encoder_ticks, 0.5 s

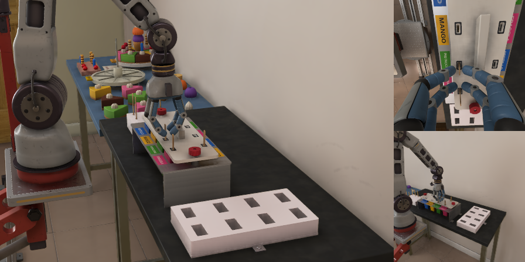R joints 13 1 140 -2 39 -11, 593 -75 156, 2 -2 -100, 100 0 2, 11, tips 18 -14 146, 18 13 146, -18 11 146, -18 -12 146. Torso joints 413. Camera 223 -1509 698, 28 89 -35, 95 -31 -1
2193,2055,3637,2031,2488,1919,11,18,-14,146,18,13,146,-18,11,146,-18,-12,146,413

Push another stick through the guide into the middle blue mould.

2155,2038,3623,2030,2519,1957,16,18,-16,147,18,16,147,-18,15,147,-18,-15,146,413
